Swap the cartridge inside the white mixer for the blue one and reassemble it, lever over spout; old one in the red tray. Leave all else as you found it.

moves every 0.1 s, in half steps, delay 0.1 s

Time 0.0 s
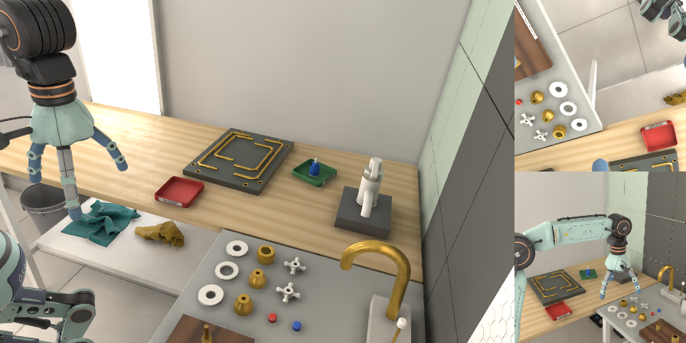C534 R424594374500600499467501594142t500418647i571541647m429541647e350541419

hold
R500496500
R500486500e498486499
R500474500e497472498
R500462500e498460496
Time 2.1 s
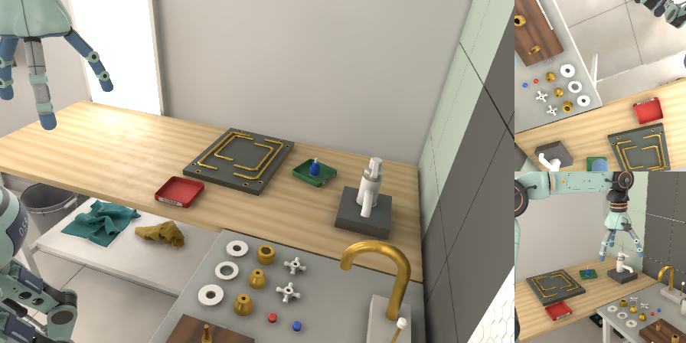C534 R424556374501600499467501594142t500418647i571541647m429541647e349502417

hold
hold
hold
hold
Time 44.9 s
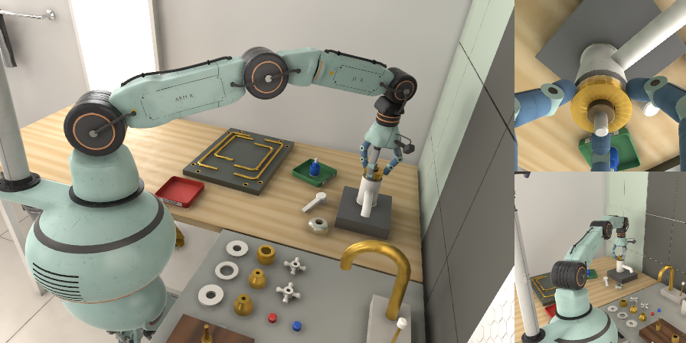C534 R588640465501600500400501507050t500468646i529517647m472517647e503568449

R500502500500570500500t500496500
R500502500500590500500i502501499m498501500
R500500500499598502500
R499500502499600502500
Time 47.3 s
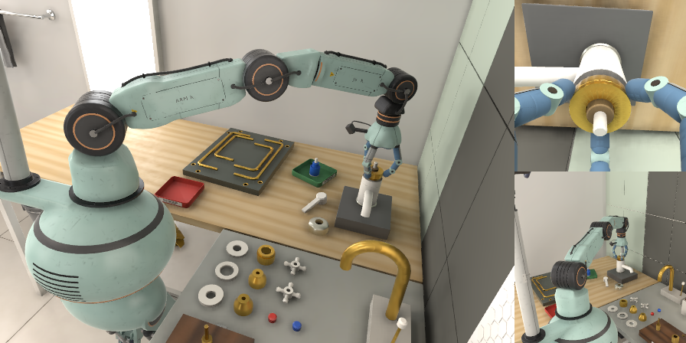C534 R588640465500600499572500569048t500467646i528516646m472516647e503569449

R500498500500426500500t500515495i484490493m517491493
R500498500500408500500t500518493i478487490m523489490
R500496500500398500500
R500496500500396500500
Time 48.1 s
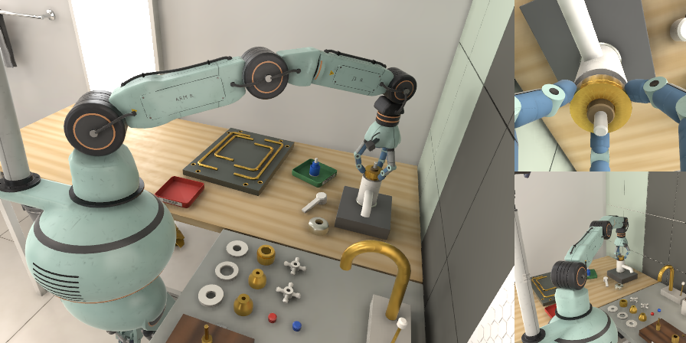C534 R588640465501600499454501589045t500469646i527516646m474515646e503568449

R498496499500396500500
R498498499502398501500
R500500500502416501500
R501500498501442498500
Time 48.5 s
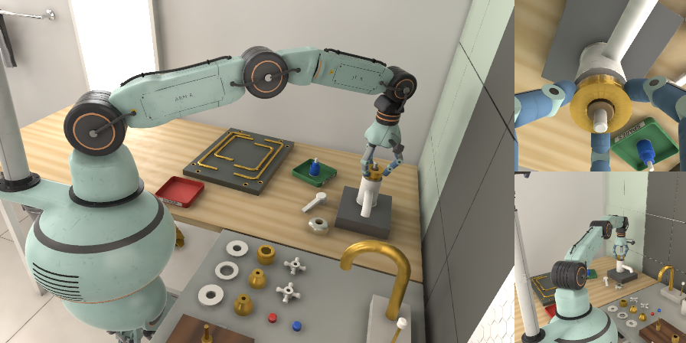C534 R588639465500600500405500531045t500469646i527515646m475515646e503568449

R500498500501470498500
R500498500500490500500i478488490m520488491
hold
hold
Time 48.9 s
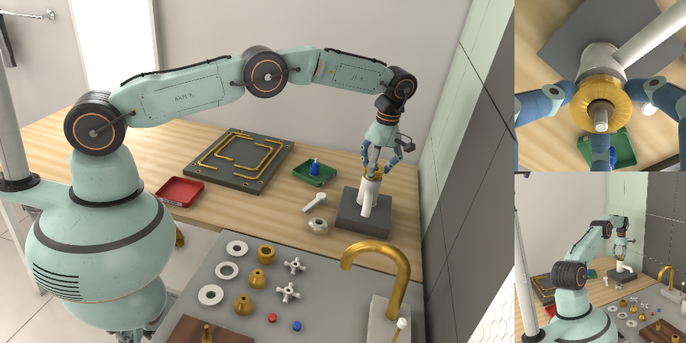C534 R588639465501600500400501503045t500469646i527515646m475515646e503567449

R500480500
R500460500
R500450500
R496452502
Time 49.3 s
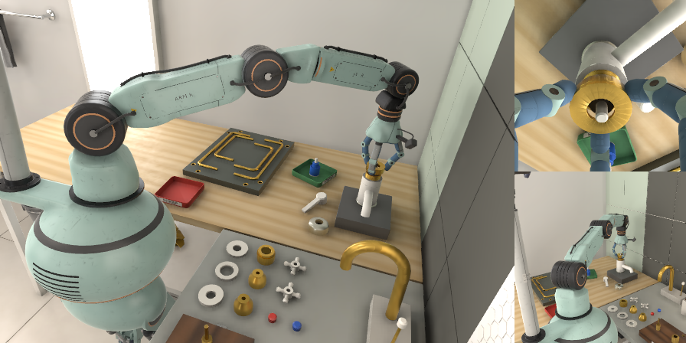C534 R588635465501600500400501503045t500469646i527515646m474515646e503566448

R475466513
R449484525
R427506535
R415522539
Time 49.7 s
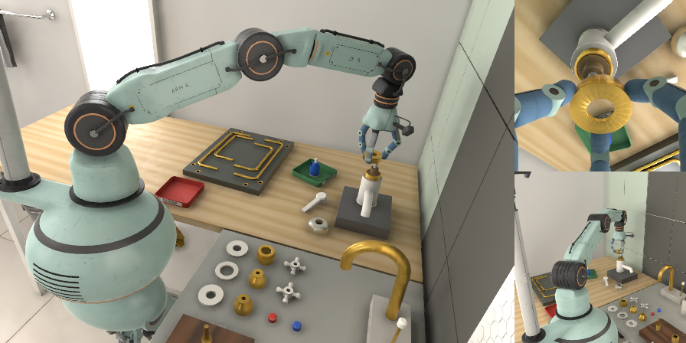C534 R583628468501600500400501503045t500469646i527515646m474515646e498555450

R411536541500502500500
R411542541
R416548540
R419554539
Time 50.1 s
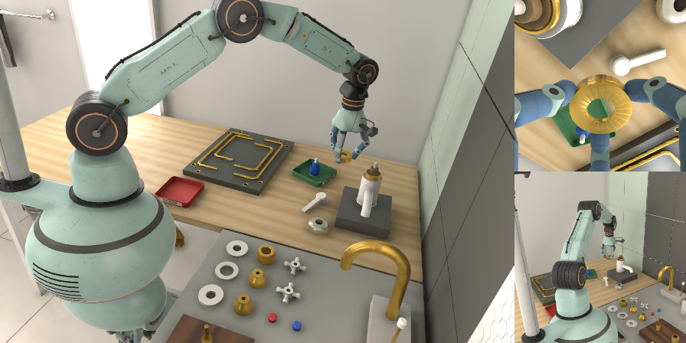C534 R564635477501600501400501504045t500469646i527515646m474515646e486538456

R424560535499500502500
R428568533499502502500
R437576529
R449580525
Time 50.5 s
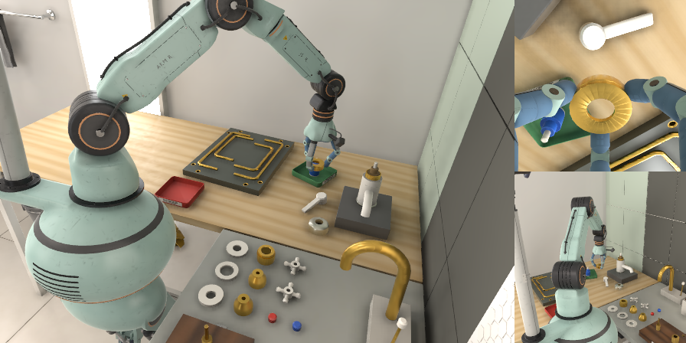C534 R547648485501600500400501505045t500469646i527515646m474515646e481535462

R462584519
R476578511
R488562504
R496544500
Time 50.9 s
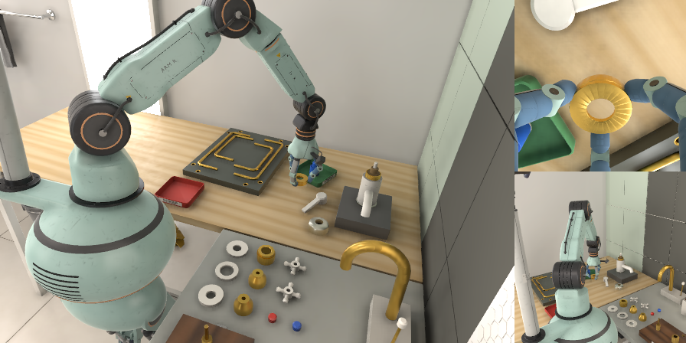C534 R539666490501600500400501505045t500469646i527515646m474515646e483541467

R500534500
R500528500
R500516500
R500506500
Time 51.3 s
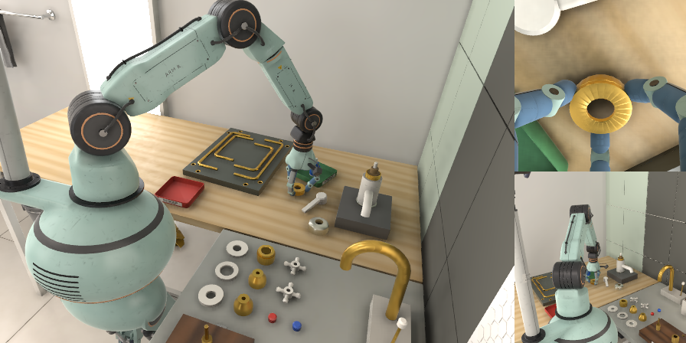C534 R538675490500600500400500505045t500469646i527515646m474515646e486546468

hold
hold
R500500500500504500500t500508497i489493496m510494496
R500500500500506500500t500501500i500500501m501500500
Rt500498500i502501500m498501500
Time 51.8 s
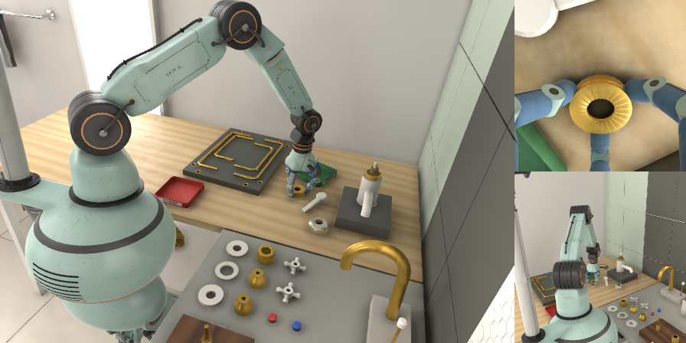C534 R538675490501600500400501506045t500469646i527515646m474515646e486546469

R500498500t500496500i503502500m497502500
R500480500t500493500i506504500m493504500
R503454499t500493500i506504500m493504500
R507430497499504497500t500496500i504502500m495503500
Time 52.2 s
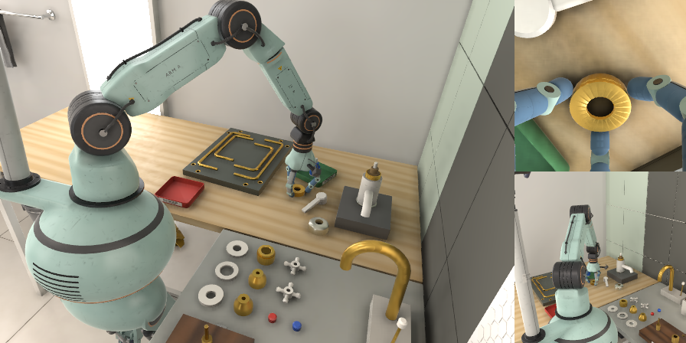C534 R538674490501600500400501507055t500464646i531518646m470517646e485545468

R514418492498508496500
R529412487498512496500
R545410481496514495500
R559416473496516495500
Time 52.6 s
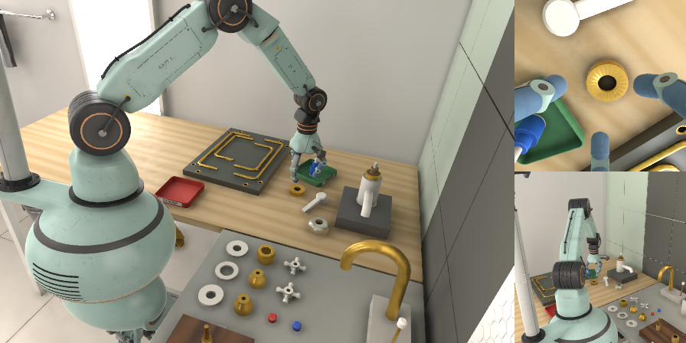C534 R542656488503600499401504513064t500460646i535520646m465520646e480536465

R567424468494518494500
R575432467494518494500
R582438464494518494500
R585446461494518494500
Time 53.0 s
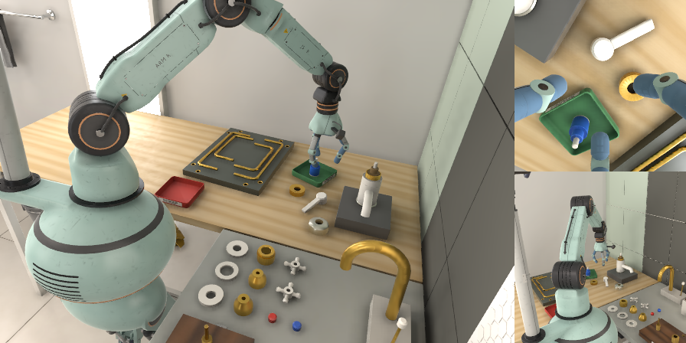C534 R556639481507600495404508525064t500460646i535520646m465520646e481533460

R585454461494516494500
R588462461494514494500
R587470462496512495500
R573484465496510495500
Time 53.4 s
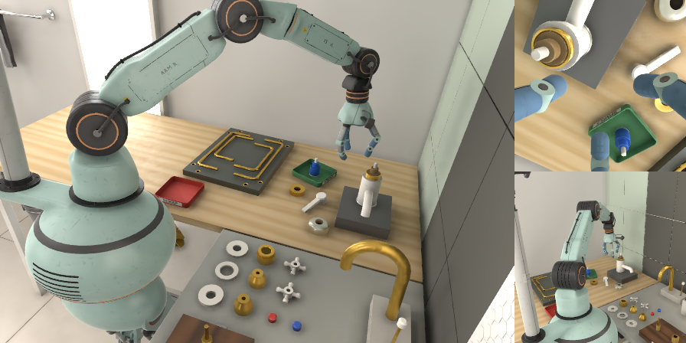C534 R575628473510599490408513537064t500460646i535520646m465520646e489541456

R553498476498506496500
R527502491
R508500498
hold
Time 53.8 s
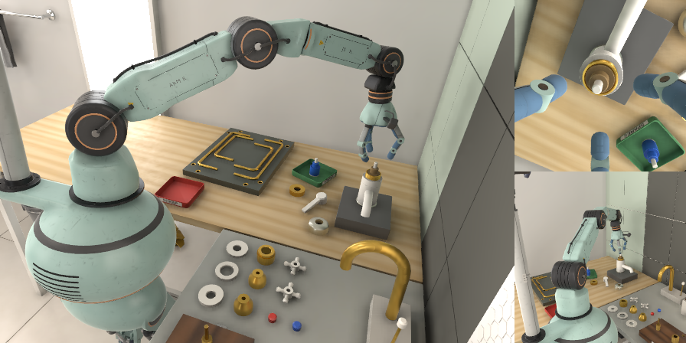C534 R587627467511599488410515541064t500460646i535520646m465520646e496553454

R500500500
hold
R500502500t500504500i496498500m504498500
R500510500
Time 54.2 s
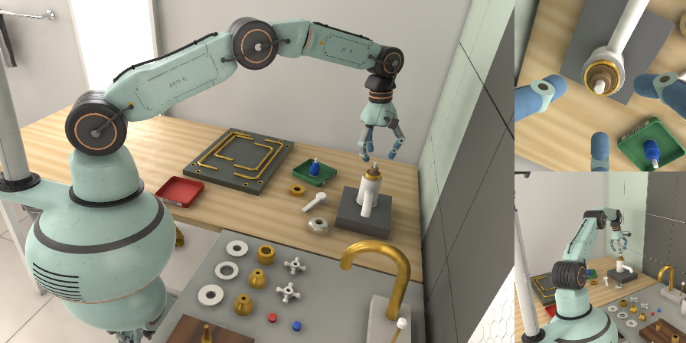C534 R587627467512599488410516541064t500460646i535520646m465520646e496553454

R501518498t500504500i496498500m504498500
R504524498t500504500i496498500m504498500
R504528498t500504500i496498500m504498500
R502528497t500504500i496498500m504498500
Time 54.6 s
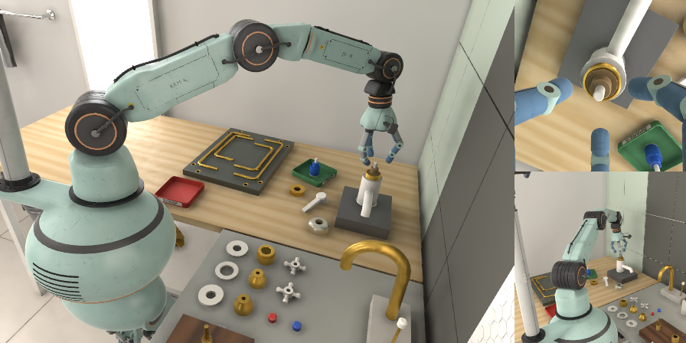C534 R587631467512599488410516541052t500466646i530517646m470517646e497554454

R502526497t500504500i496498500m504498500
R502522497t500504500i496498500m504498500
R502520497t500504500i496498500m504498500
R502516497t500504500i496498500m504498500
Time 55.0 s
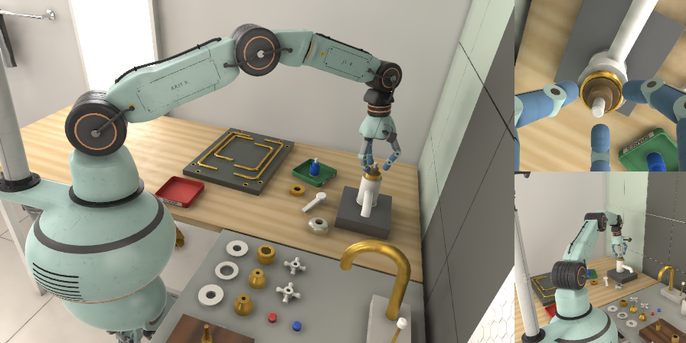C534 R588636466512599488410516541042t500471646i525514646m475515646e498556453

R501510498t500504500i496498500m504498500
Rt500504500i496498500m504498500
Rt500504500i496498500m504497500
Rt500504500i496498500m504497500
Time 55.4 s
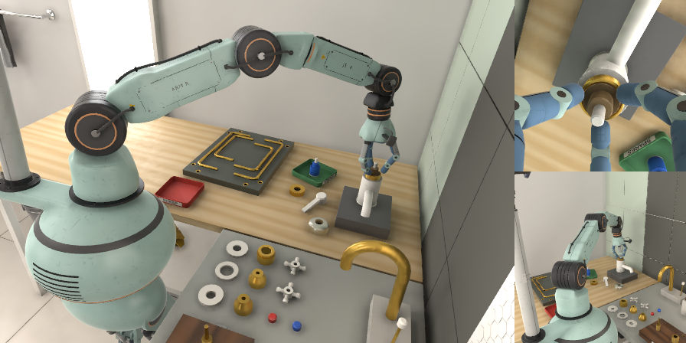C534 R588638466512599488410516541032t500476646i520512646m479512646e498557453

Rt500504500i496498500m499500500
Rt500504501i496498501
Rt500504500i496498500
Rt500504500i496497500
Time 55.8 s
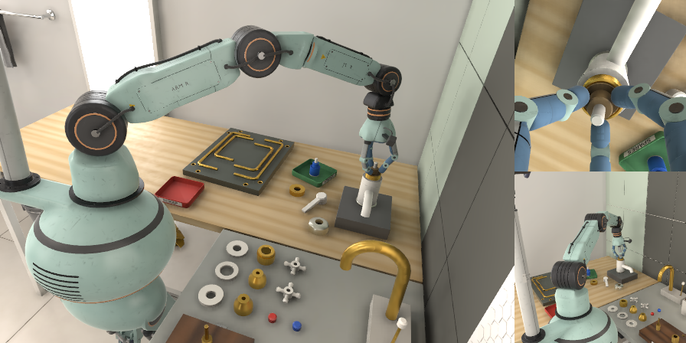C534 R588638466512599488410516541025t500481647i516510647m479512647e498557453

Rt500501500i499499499m501499500
Rt500505498i493495496m507496497
Rt500510495i487492492m513492494
R500498500t500510495i487492493m514492494
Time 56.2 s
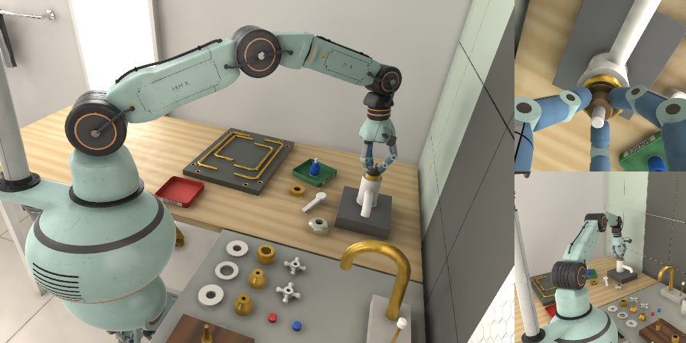C534 R588638466512599488410516541022t500483646i514508646m480512646e498557453

R500482500
R502464501t500509496i489492494m508495496
R502452501
R497446501500502500500t500510495i488491493m510495495
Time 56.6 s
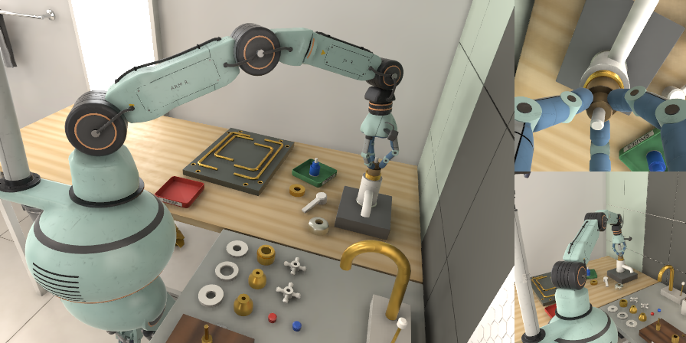C534 R588633466512599488410516541017t500484646i513508646m484509645e498556453

R478444501499506502500t500512494i486490492m511494494
R457444504499510502500t500513494i485489491m513493493
R428454509500514500500t500514493i484488490m514492492
R407466513500516500500
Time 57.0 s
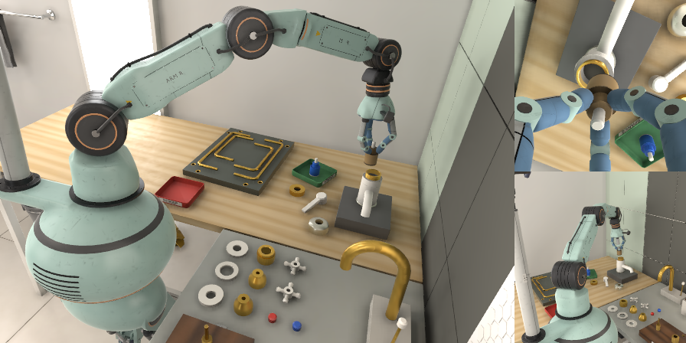C534 R581621466511599487413516546016t500485646i512508646m484509645e493547453

R397476511500518500500
R395486510499522502500
R396494513499522502500
R397498514499522502500
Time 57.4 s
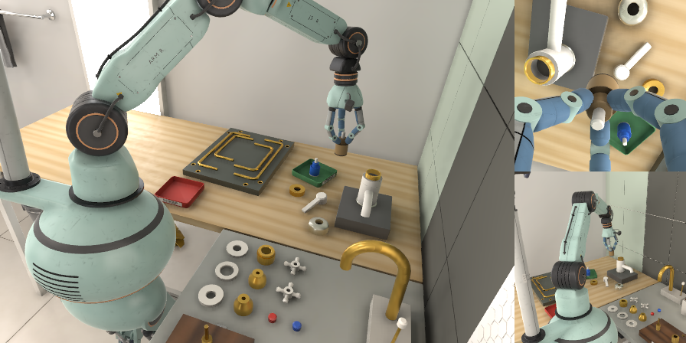C534 R559617469509598486420516558016t500485646i512508646m484509644e477527454

R396500513499524502500
R396502513499526502500
R397506511501526503500i485487490
R396510513501526503500
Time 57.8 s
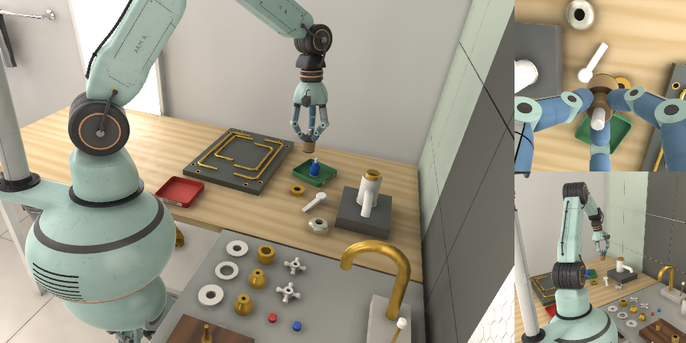C534 R536617472507598484432516572016t500485646i512508646m484509644e462516455

R397512511499526502500
R396512513499528502500
R396514513499528502500
R398518512501526503500
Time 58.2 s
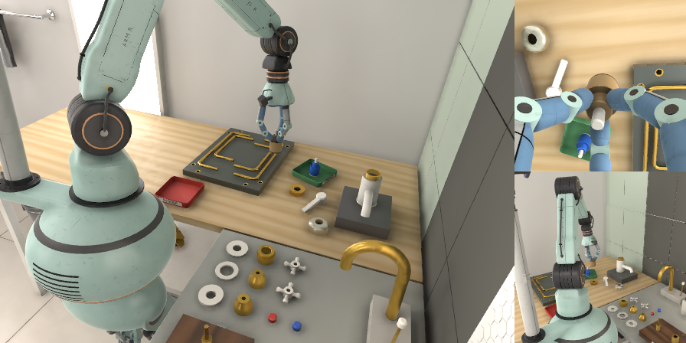C534 R513620475504598483448516584016t500484646i513508646m485509644e449509454

R400520513501526503500
R398522512499528502500
R401524511499526502500
R398528512501526503500
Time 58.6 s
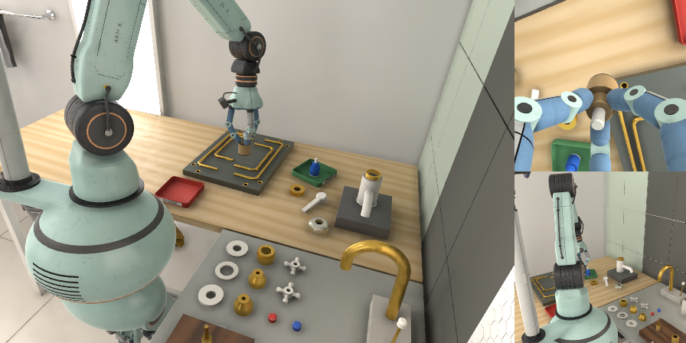C534 R491625477500598482466516593016t500484646i513508646m485509644e439505453

R401532511502526501500
R404534511500524500500
R407538510499522502500i486487490
R405546512501522503500
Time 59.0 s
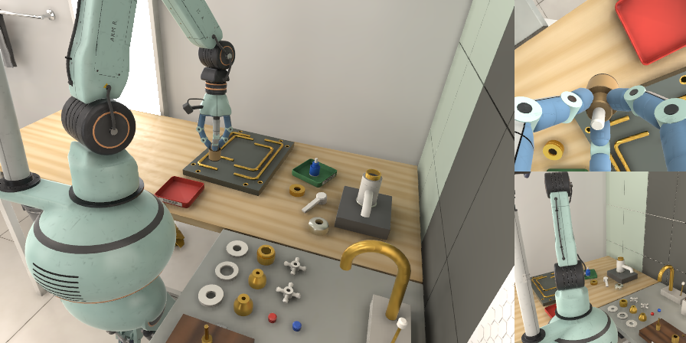C534 R469632480497598483483516597016t500484646i513508646m485509644e432503452

R413552512501522503500
R416560509502522501500
R429570508502518501500
R444578507502516501500
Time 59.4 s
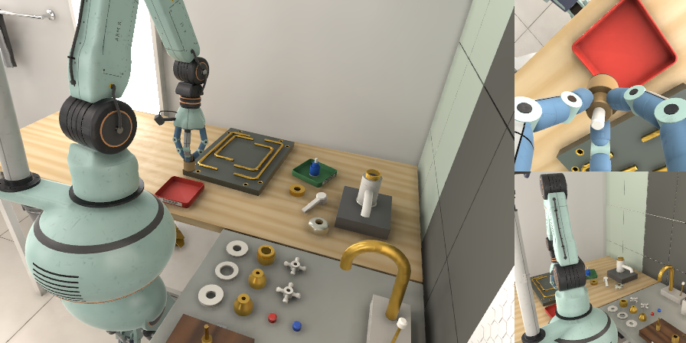C534 R450644482494599484499516599016t500484646i513507646m485509644e431504458

R468568506502512501500
R487552502500506500500
R497528501
R499508502502502501500
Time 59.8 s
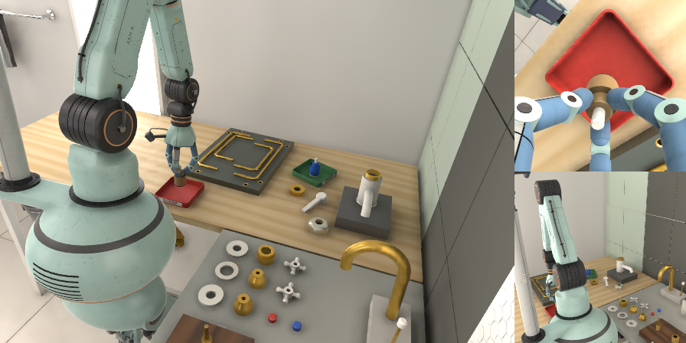C534 R444658483493598484506516598016t500484646i513507646m485509644e436512472

R500500500t501512494i489488492m510492494
Rt500510495i491490494m507494496
R500502500
R500516500
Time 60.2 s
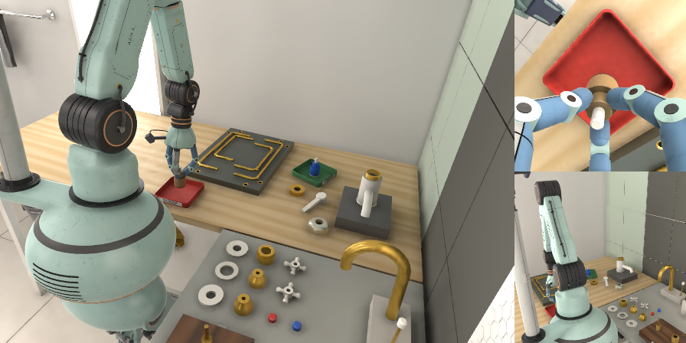C534 R444658483492599485507515599017t500484646i513507646m484508644e437512473

R500532500
R500536500
R500530500
R500516500
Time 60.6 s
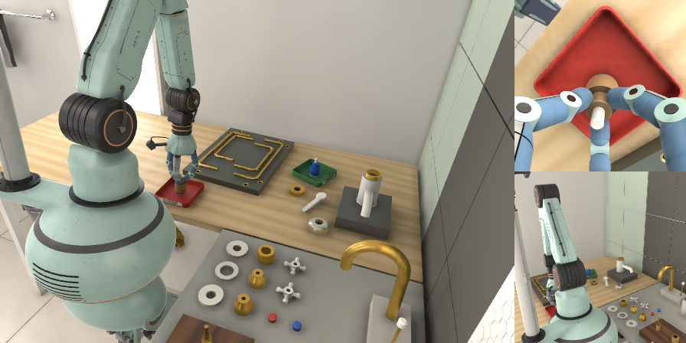C534 R444664483492599485507516599017t500484646i513507646m484508644e439517478

R500506500
hold
Rt501511495
hold
R500502500
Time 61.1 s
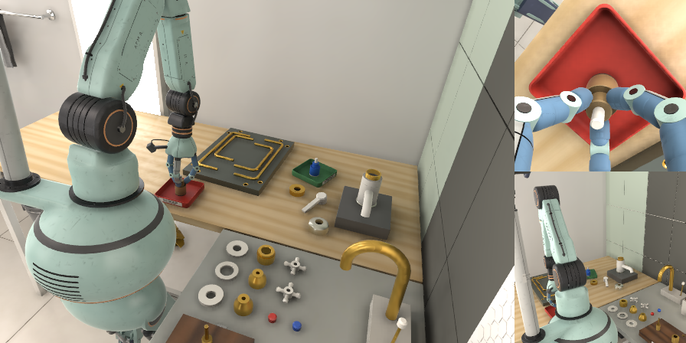C534 R444666483492599485507515599017t500484646i513507646m484508644e441518480

R500504500
hold
Rt501512494i489490493m509494495
Rt501514493i487489492m510493494
Rt501515492i486488491m512491493
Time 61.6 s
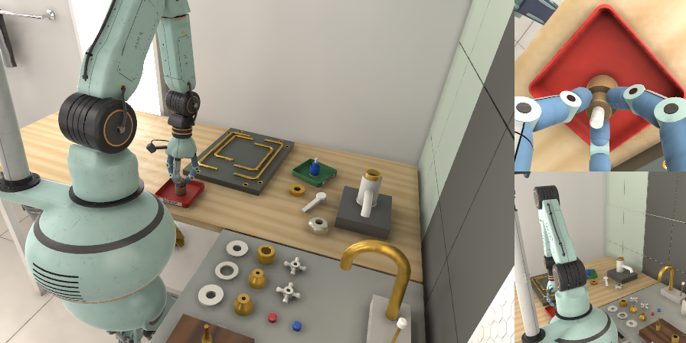C534 R444666483492599485507515599016t500484646i513507646m485508644e441519481

Rt501512494i489491493m509493495
Rt500504498i496497498m503498498
Rt500499500i501501500m499501500
R500500500t500497500i503502500m497502500
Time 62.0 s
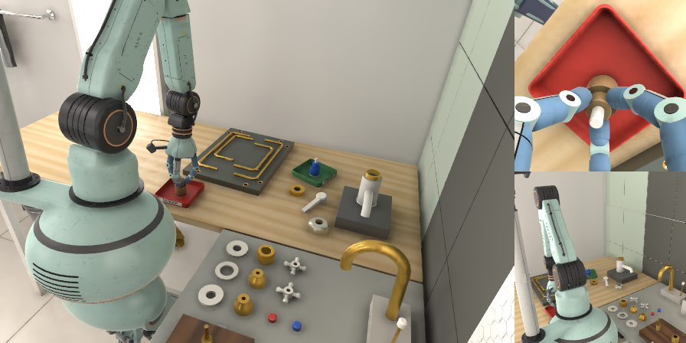C534 R444666483492599485507515599018t500483646i514507646m485508644e441519481

Rt500495500i504503500m496503500
Rt500486500i514509500m487508502
Rt500488500i512508500m490506502
Ri508505501m494504502
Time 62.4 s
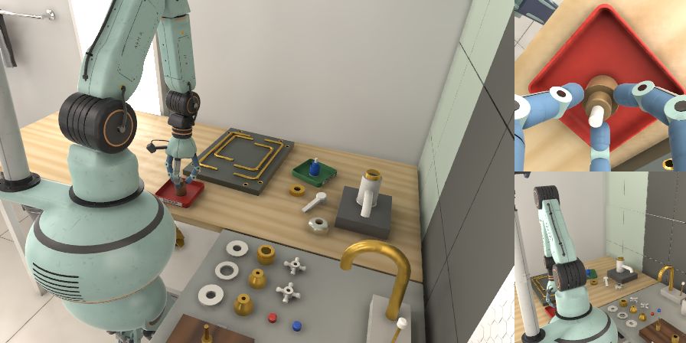C534 R444666483492599485507515599038t500472646i522512646m476514645e441519481

Rt500498500
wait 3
R500494500m499500500
R500478500
R500458500
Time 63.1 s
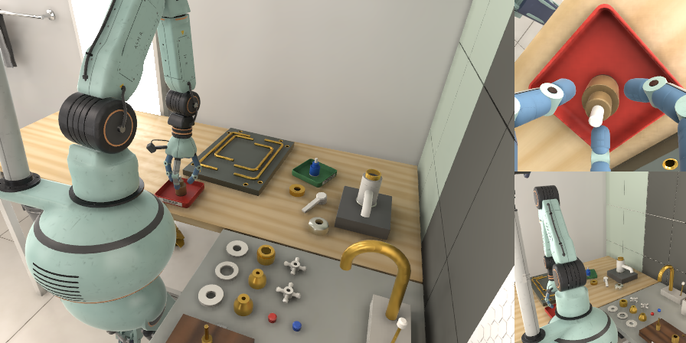C534 R444666483492599485507515599048t500468646i527516647m473516646e440518480

R506444501
R517436506
R545444514500500500500
R573452522503500499500
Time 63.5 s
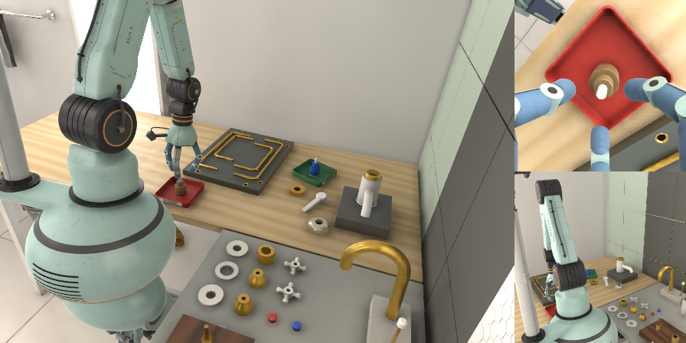C534 R446654484493599485507515599048t500468646i527516647m472516646e435510469

R592466527
R596480527502500497500
R597488530502500497500
R597492530504500498500
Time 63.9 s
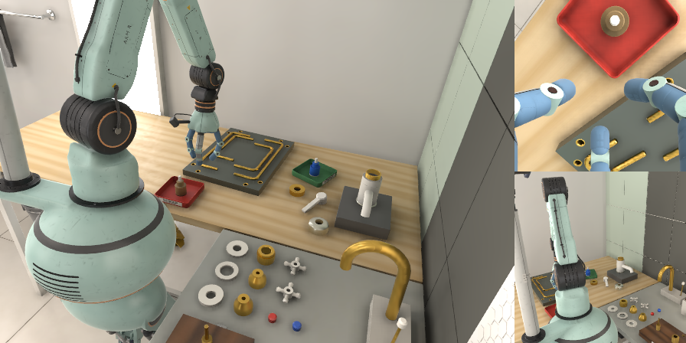C534 R464646489493599487507513599048t500468646i527516647m472516646e439509465

R597498530504500498500
R601500530505500496500
R600502529505500496500
R600504529505500496500
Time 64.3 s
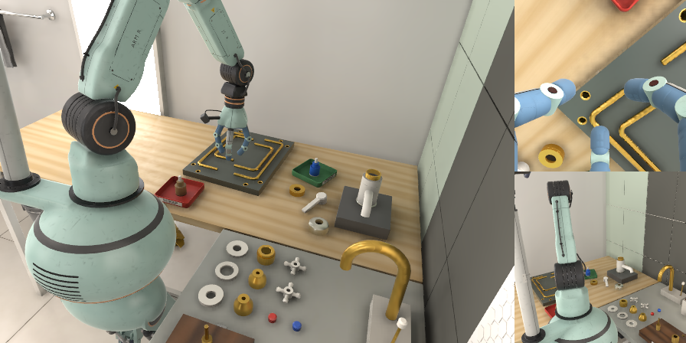C534 R486645495494599490507510599048t500468646i527516647m472516646e449514467

R600506529505500496500
R600508529505500496500
R598510528505500496500
R598512528505500496500
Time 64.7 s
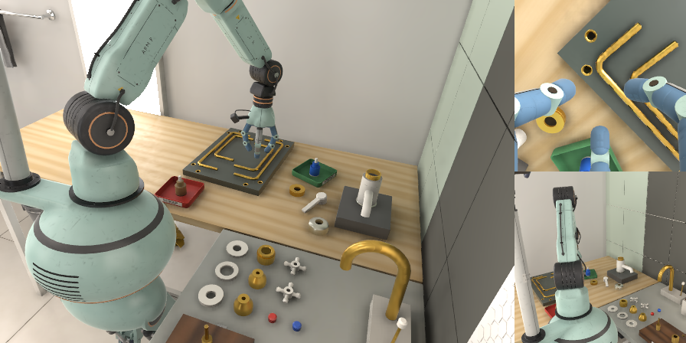C534 R507646501496600493507507599048t500468646i527516647m472516646e460522470

R597514530505500496500
R600516529505500496500
R595518529
R595520529504500498500
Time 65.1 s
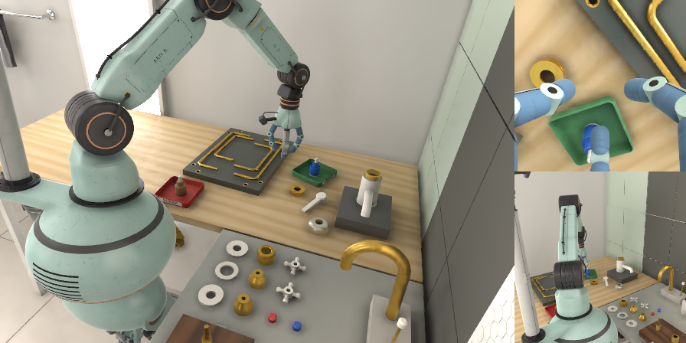C534 R529649508498600496507504600048t500468646i527516647m472516646e472533473

R595522529505500496500
R592522527
R572520521502500497500
R550516515
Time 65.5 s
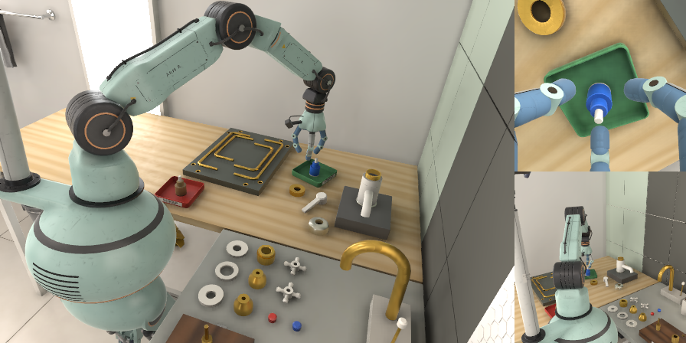C534 R550653514499600498508502600048t500468646i527516647m472516646e484551476

R528508508
hold
hold
hold
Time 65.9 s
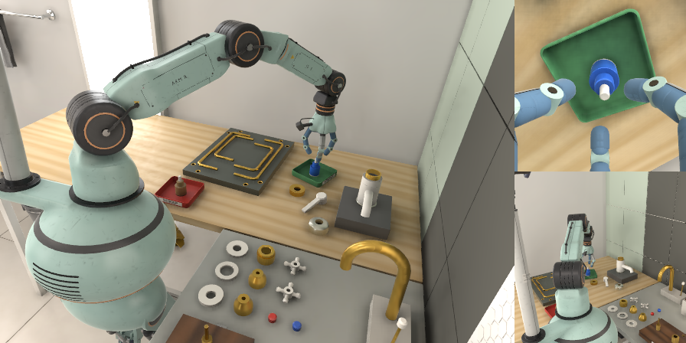C534 R557655515500600498508502600048t500468646i527516647m472516646e488559476

R500516504t500504500i495498500m504498500
R499532506
R500540504t500504500i495497500m504498500
R501538503t500504500i495497500m504498500
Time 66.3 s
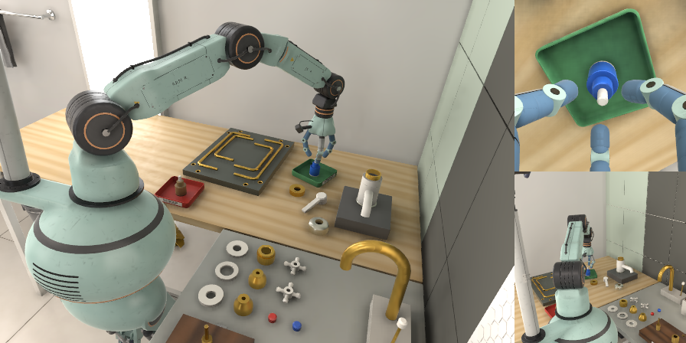C534 R557659516500600498508502600042t500471646i524514647m475515646e488561477

R499530502t500504500i495497500m504498500
R500518500t500504500i495497500m504498500
R500508500t500504500i495497500m504498500
Rt500504500i495497500m504498500
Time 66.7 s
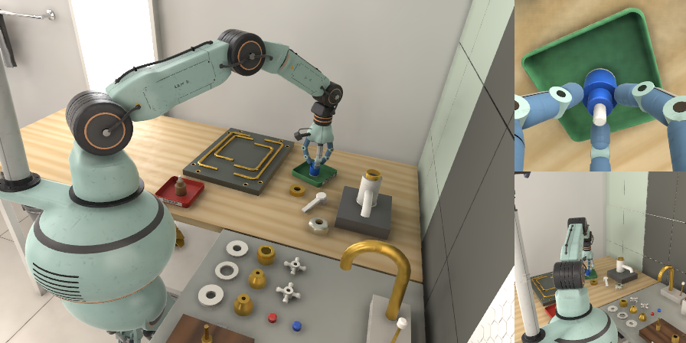C534 R557665517500600499508501600031t500476646i519511647m479512646e489565478

R500500500t500504500i495497500m504498500
Rt500504500i495497499m504497500
Rt500504500i495497499m504497500
Rt500499500i499499499m504497500
